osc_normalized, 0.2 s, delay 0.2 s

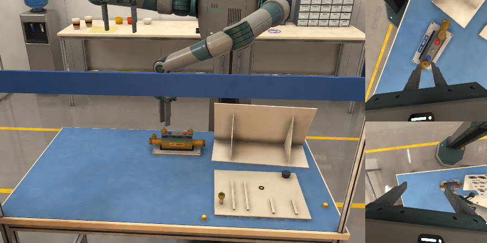R 384 -436 518, 0 0 -100, 0 100 0, 128. L 512 -180 146, 0 0 -100, 62 78 0, 34. Base. Camera 1882 363 889, -85 -28 -45, -32 95 0

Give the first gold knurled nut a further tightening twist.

[0.000, 0.000, 0.000, 0.000, 0.000, 0.000, -1.00, -0.013, 0.057, 0.005, 0.002, -0.003, 0.558, 0.47, 0.000, 0.000, 0.000]
